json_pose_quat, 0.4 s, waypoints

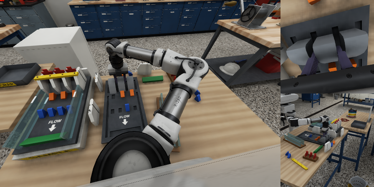R 715 31 70, 0 1 -100, 0 -100 -1, 44. Base. Head -10 52. Camera 245 -14 508, 61 -11 -78, -18 -98 0
{"arm": {"position": [0.715, 0.031, 0.070], "rotation": [0.005, -1.000, 0.002, -0.002], "gripper": 0.044}, "base": [0.000, 0.000, 0.000], "head": [-0.182, 0.899]}

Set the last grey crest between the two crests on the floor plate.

{"arm": {"position": [0.716, 0.031, 0.063], "gripper": 0.054}}
